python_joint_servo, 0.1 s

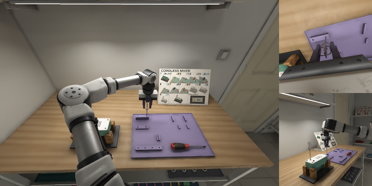R joints -26 105 96 95 76 83 -54, 740 -193 133, 0 1 -100, -22 -98 -1, 31. Torso joints 671. Base. Camera 255 -21 627, 78 -19 -60, -24 -97 0
arm.servo_j([-0.456, 1.832, 1.673, 1.656, 1.321, 1.456, -0.951])
arm.gripper.move(0.031)
torso.move(0.671)
base.move(0.000, 0.000, 0.000)

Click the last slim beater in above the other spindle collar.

arm.servo_j([-0.459, 1.836, 1.664, 1.655, 1.313, 1.458, -0.948])
arm.gripper.move(0.000)
